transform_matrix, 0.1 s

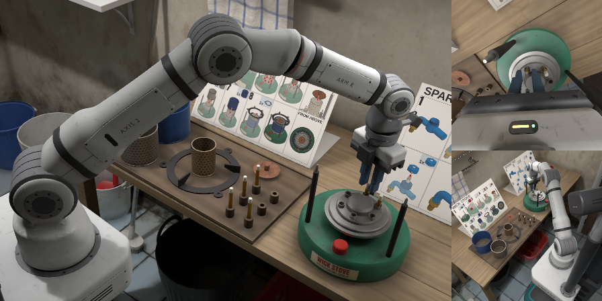R 600 -399 150, 1 0 -100, -31 -95 0, 20. Base. Camera -295 -703 884, 63 50 -60, 64 -76 4
matrix: 0.952 -0.306 0.007 0.600 -0.306 -0.952 -0.002 -0.399 0.007 -0.001 -1.000 0.150; gripper: 0.020
base: 0.000 0.000 0.000

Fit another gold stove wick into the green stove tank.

matrix: 0.952 -0.306 0.005 0.597 -0.306 -0.952 0.000 -0.378 0.005 -0.001 -1.000 0.175
